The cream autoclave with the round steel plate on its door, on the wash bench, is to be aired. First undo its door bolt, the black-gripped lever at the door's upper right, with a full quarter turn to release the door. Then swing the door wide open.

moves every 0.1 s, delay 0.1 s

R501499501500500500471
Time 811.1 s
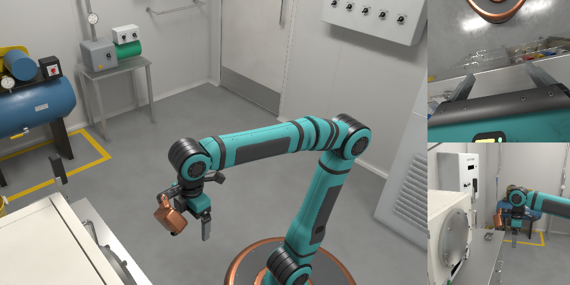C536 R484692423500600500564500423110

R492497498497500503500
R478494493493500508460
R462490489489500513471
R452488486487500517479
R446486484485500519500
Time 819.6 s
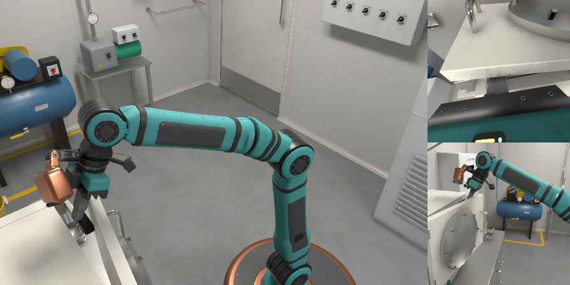C536 R422651391467591473564500423000

R509500502
R516497505500501500500
R526495508
R534493512
R541493517499501501500
R549495521499502501500
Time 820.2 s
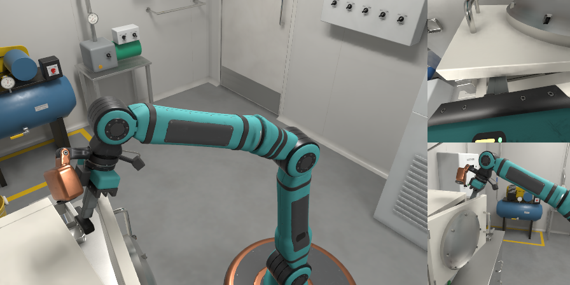C536 R430650393467591474563500422000

R557497522
R564497521499502501500
R568498518499502501500
R569499514499502501500
R570499510499502501500
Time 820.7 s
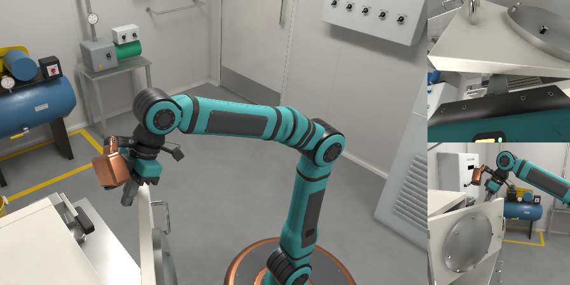C536 R451649401465590473561500421000

R571499505499502501500
R571499500499502501500
R571499495499502501500
R570499490499502501500
R568499486499502501500
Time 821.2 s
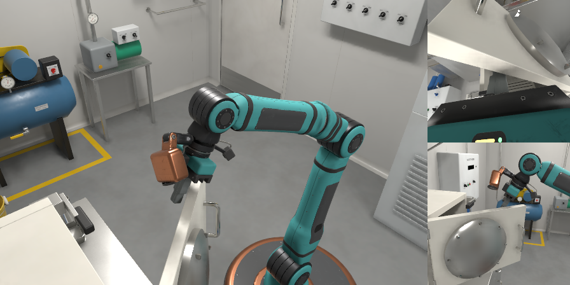C536 R482649402462588473558500419000

R566499483499502502500
R563499481498502502500
R560499479
R557498476498502501500
R555499472
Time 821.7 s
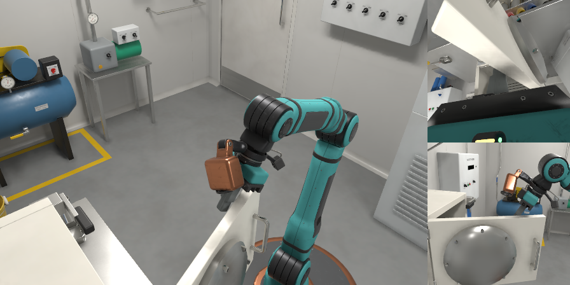C536 R506649395459587473556501417000

R553499468499502501500
R551499466
R548499463498501501500
R543499463498501501500
R537499464
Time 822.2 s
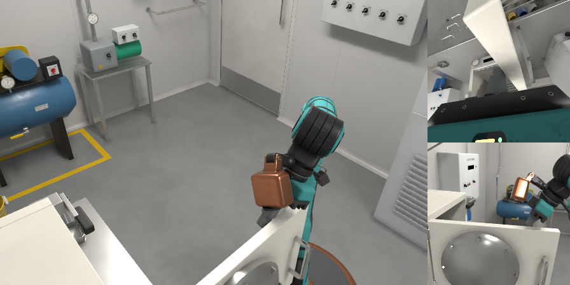C536 R528649381456586473553501415000

R531499468499501500500
R524499473499501500500
R518499479
R511499488
R506499495
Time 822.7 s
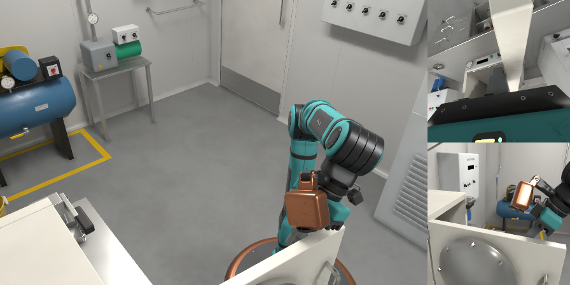C536 R538649370455585472552500415000

R503499499500500500500
hold
hold
R491491514499500501500
R480482527499500502527
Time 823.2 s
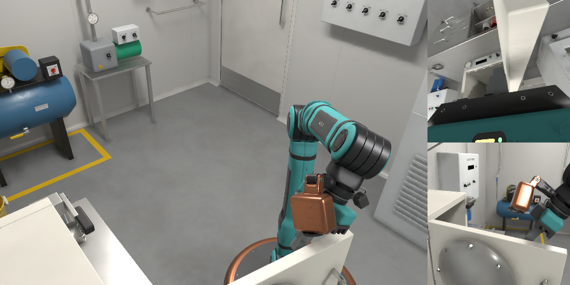C536 R540649368455585472552500415000

R470471539498500504500
R465465541497500505540
R462462539497500505526
R461460537497500506532
R461460535497500506500
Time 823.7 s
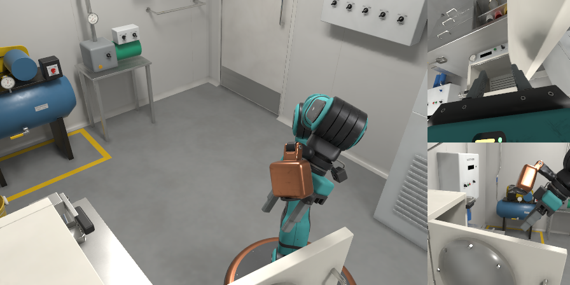C536 R527637383451582470552500415064

R465462531497500506500
R475473522
R487485512499501503500
hold
R499498501
